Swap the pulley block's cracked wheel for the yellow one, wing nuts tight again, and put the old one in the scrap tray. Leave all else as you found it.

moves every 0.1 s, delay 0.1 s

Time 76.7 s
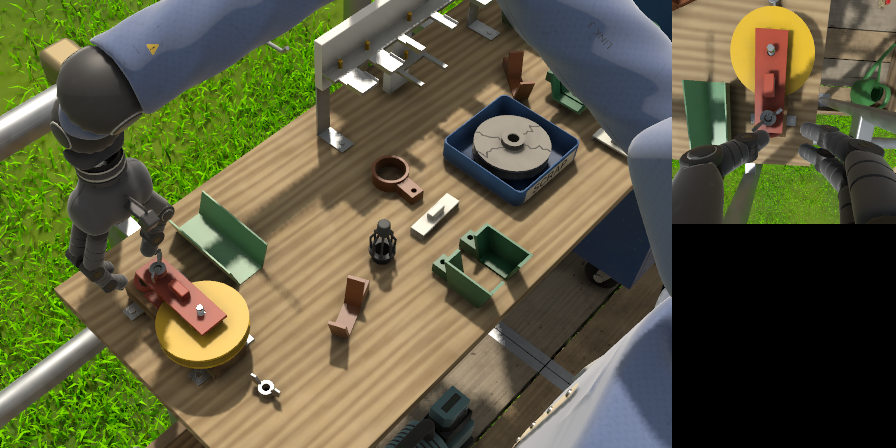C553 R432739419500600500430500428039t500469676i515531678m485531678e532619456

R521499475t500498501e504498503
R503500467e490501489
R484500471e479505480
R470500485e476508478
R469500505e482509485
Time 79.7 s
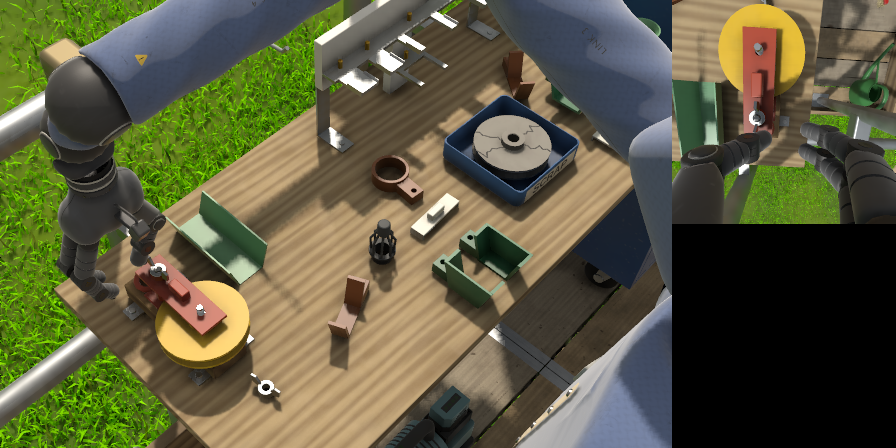C553 R427740416500600500430500428033t500476674i515531678m485531678e527621452

R510500506t500490503
R509500504t500486504
R508500503t500482505
Rt500479506
Rt500475506
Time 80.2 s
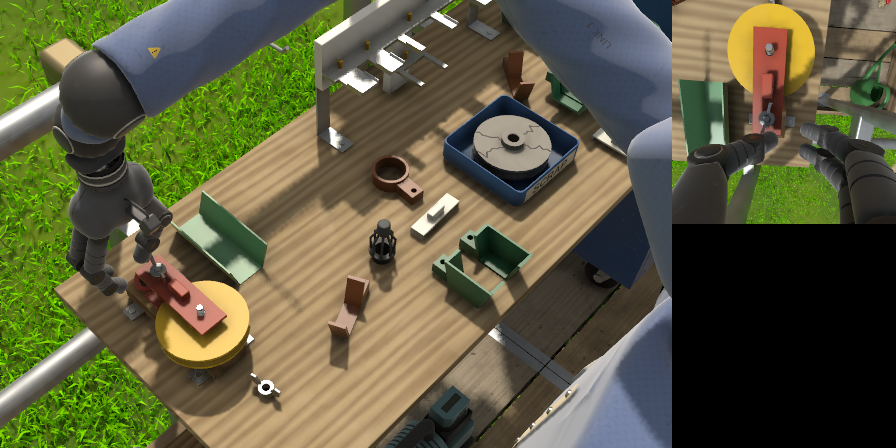C553 R428740417499600500431500428027t500481673i515531678m485531678e530620454

Rt500473506
Rt500470506
Rt500468506
Rt500468505
Rt500471503
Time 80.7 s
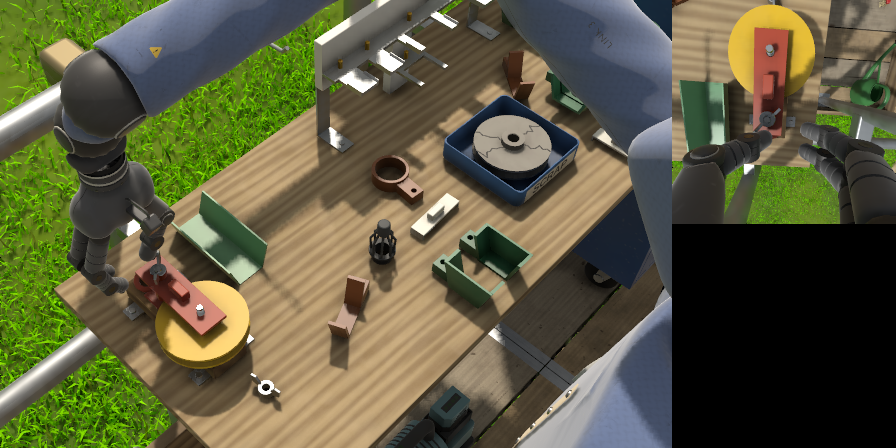C553 R429740417499600500431499428036t500472676i515531678m485531678e530620454

R506500502t500471503
Rt500472503
Rt500472503
R505499501
R498498497
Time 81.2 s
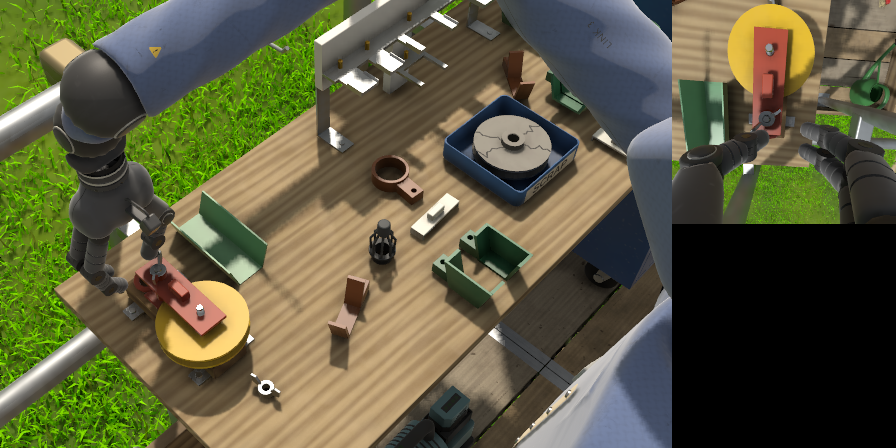C553 R428740417499600500431499428039t500469676i515531678m485531678e530620454

R494494495t500474502
R497488496t500480501
R506484495t500500499i500498500m500498500
R521486486500498500500t500502498
R535491477500497500500t500506498e517488508
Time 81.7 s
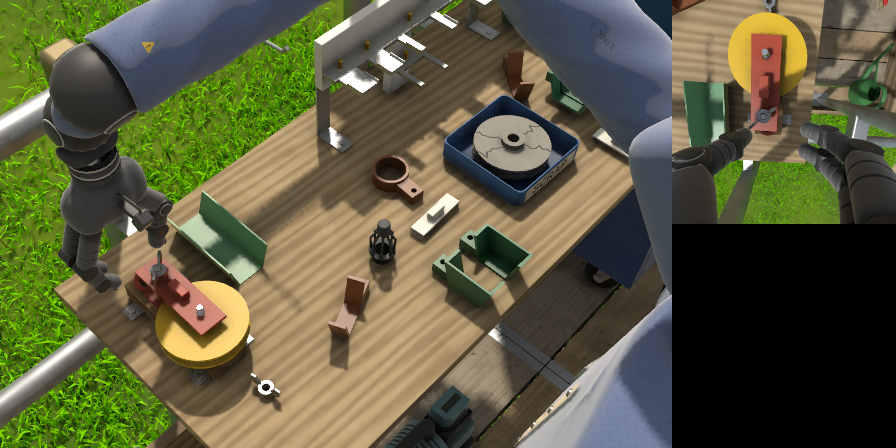C553 R430734414499600500431500427056t500451678i515529678m485530678e531617452

R543496472500497500500t500509499e519489511
R546498470500497499500t500512499i500497500m500497500e517492512
R547499469500497499500t500512500e516494512
R547500469500497499500t500513500e515495510
R547501469499496499500t500505500m500499500e513496509
